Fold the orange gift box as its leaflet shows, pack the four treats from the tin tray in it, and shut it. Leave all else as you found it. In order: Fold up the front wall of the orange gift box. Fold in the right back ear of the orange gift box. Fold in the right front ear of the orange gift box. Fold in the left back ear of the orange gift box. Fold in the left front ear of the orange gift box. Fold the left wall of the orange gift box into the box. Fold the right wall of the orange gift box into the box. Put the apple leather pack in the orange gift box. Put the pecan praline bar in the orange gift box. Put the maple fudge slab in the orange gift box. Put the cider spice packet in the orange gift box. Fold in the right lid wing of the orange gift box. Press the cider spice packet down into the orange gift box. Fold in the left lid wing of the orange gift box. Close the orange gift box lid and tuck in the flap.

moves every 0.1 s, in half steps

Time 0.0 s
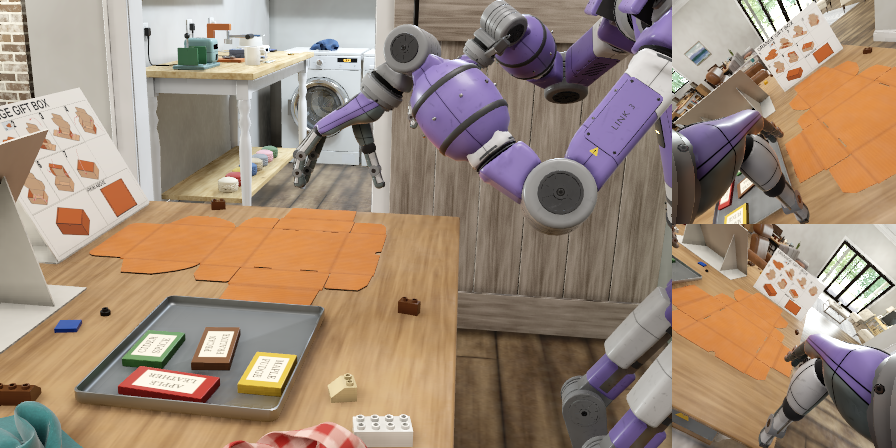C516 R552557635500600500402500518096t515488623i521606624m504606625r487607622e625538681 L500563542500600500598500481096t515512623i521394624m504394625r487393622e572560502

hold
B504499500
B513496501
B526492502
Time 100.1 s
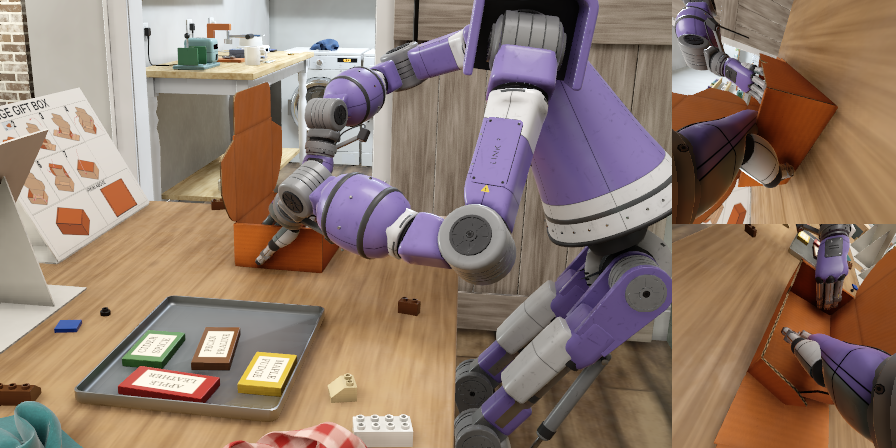C516 R492608634509596525463527411030t556604574i527643597m504654601r482645597e538535700 L467607578442579517481507402003t515464624i520447625m503445625r488444621e546578505

L496524494t504471487i499516493m501510495r500504498
Rm498471523 L498532494t503475490i499514494m501508496r500503499
L498540494t503479492i500512495m500507497
Lt503481493i502510496m501506497r501502499
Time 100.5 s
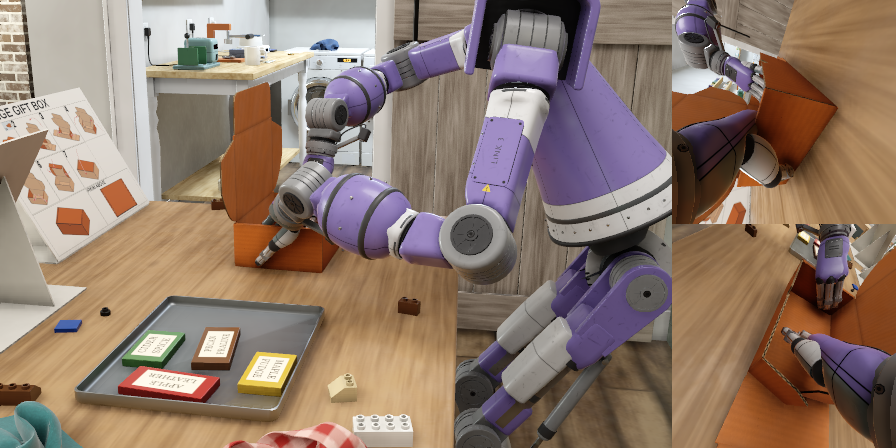C516 R493608634509596526463527411030t556604574i527643597m503654600r482645597e538535700 L467608578442580517482508402004t514465624i520446625m504445625r487443621e546578505

Lt503483494i501509496m500506498
Lt503484495i500509497
Rm499471523 Lt502485495i500508497m500505498r500501500
Lt502486496m501505498
Li500507497
Rm500471523 Lt502490497i500505498m501504499
L496532494t501496499i500502499m500501499r500501500
L496528494t500501500i500499500m499500500r500499500
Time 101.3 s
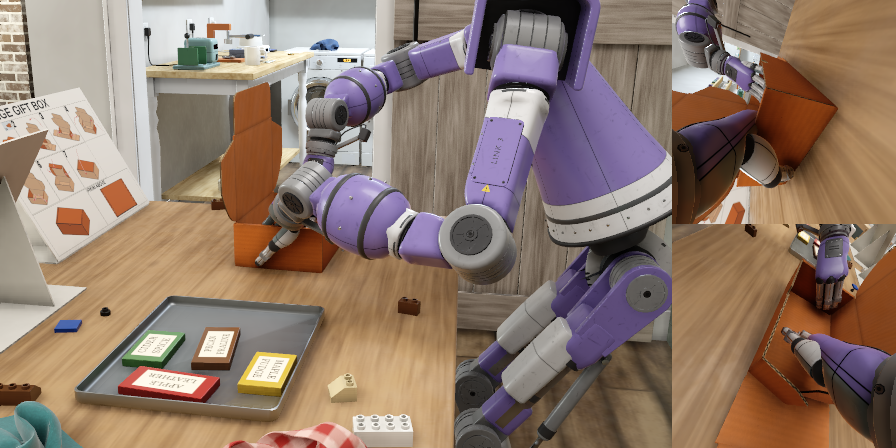C516 R492608634509596526463527411030t556604574i527643597m504655600r482645597e538535700 L467608578442580517482508402005t514465624i521446625m504445626r488443622e546578505

L496526494t500501500m499499500r500498500
Lt500502500i500498500m500498500r500498500
Lt500502500i500498500m500497500r500497500
Lt501505500i500493500m500493500r500494500
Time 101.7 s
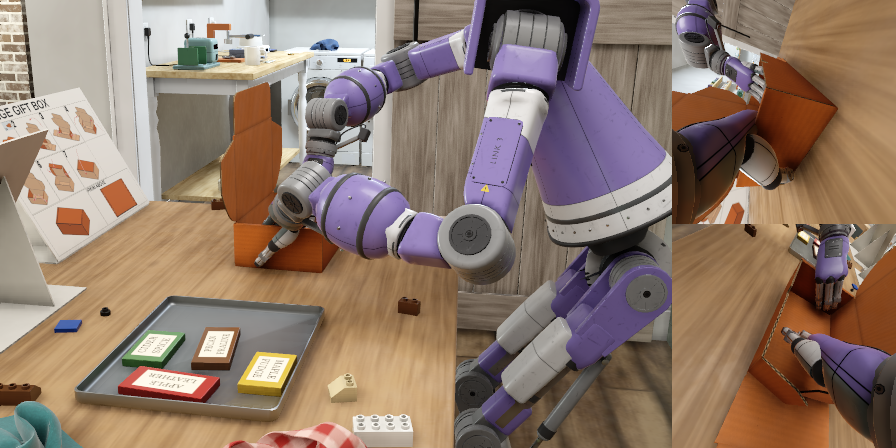C516 R492608634509596526463527411030t556604574i527643597m504655600r482645597e538535700 L467608578443580517481508402010t513468624i521444625m503442625r487440622e546578505

L496532494t501509500i500488500m500489500r500491500
L496536494t501506500
L495538492
Lt501500500
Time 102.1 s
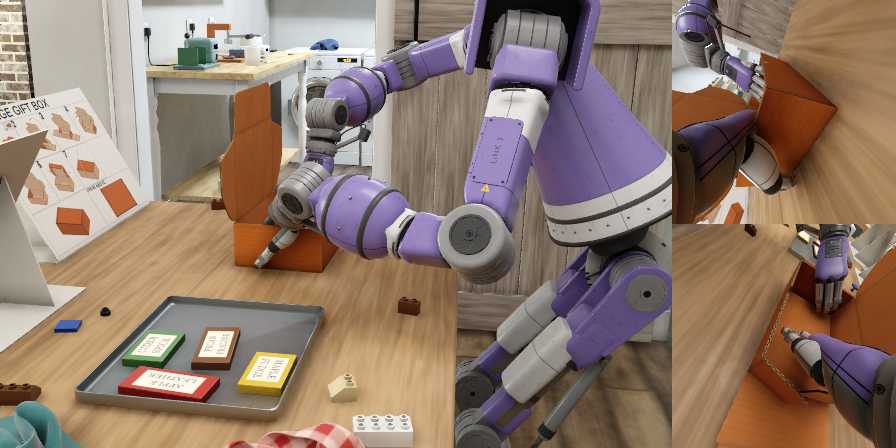C516 R492608634509596526463527411030t556604574i527643597m504655600r482645597e538535700 L467608578443581517482508402028t514475624i521432625m503432625r487432622e546578505

hold
L495534492
L496522494
L496510494
L496508494
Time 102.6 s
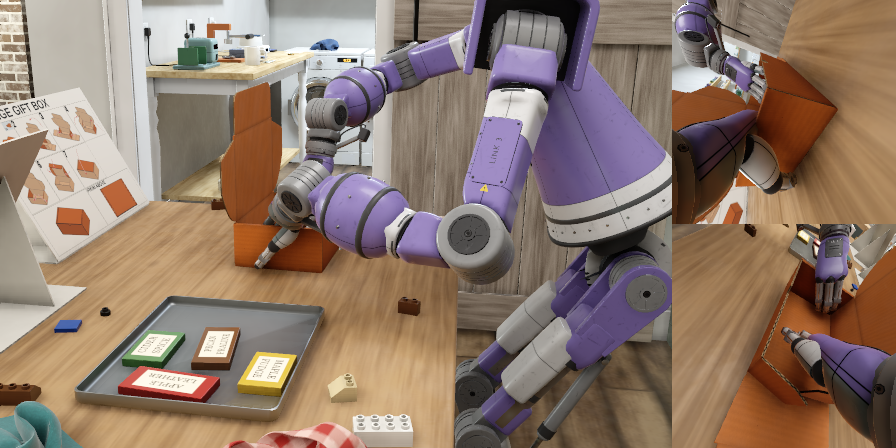C516 R492608634509596526463527411030t556604574i527643597m505655600r482645597e538535700 L467608578444581516481507402028t515475624i521432625m503431626r487431622e546578505

hold
L496510494
hold
Lt500498500i500502500m501503500r500503500
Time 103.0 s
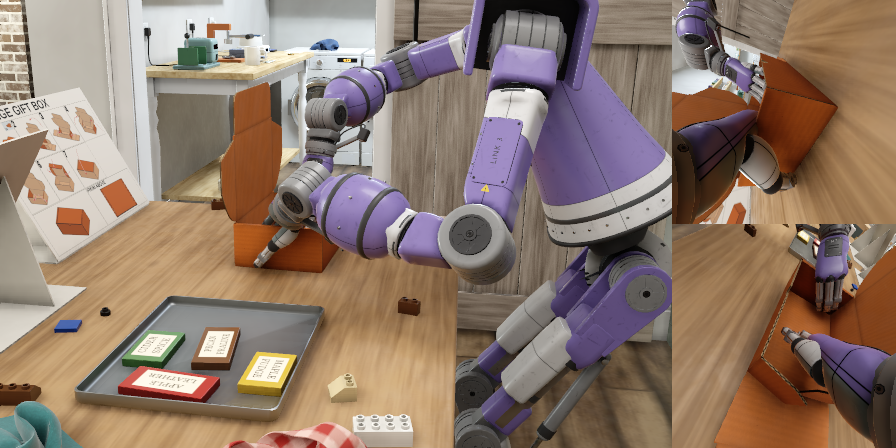C516 R492608634509596526463527411030t556604574i527643597m505655600r482645597e538535700 L466607578442580517481507402028t515475624i521432625m503431625r487432622e546578505

L498508494t500495500i500504500m501506500r500505500
Li500504500r500505500
L498508496t500496500i500504500m500506500r500505500
Rm498471523 Lt500497500i500504500m500506500r500505500
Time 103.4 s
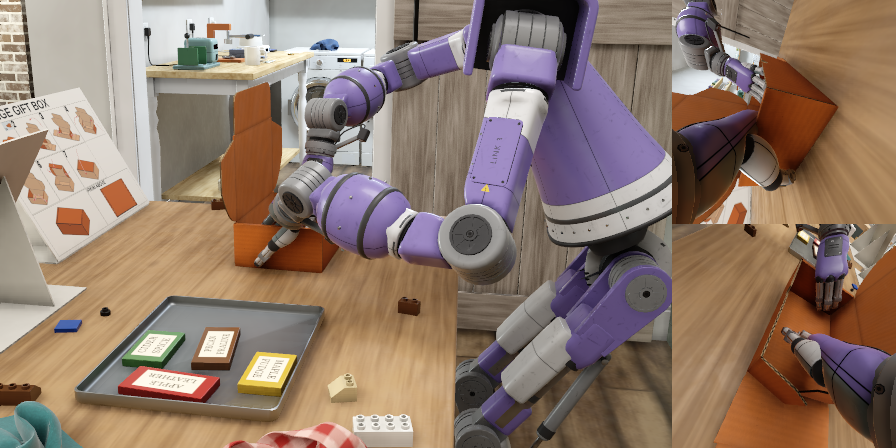C516 R492608634509596526463527411030t556604574i527643597m505654600r482645597e538535700 L466607578442579517481507402018t515470624i521436625m504438626r487437622e546578505

Lt500497500i500504500m500506500r500505500
L498508494t500497500i500505500m500506499r500505500
Lt500496500i500505500m500506499r500505500
Lt500496500i500505500m500501499r500503500
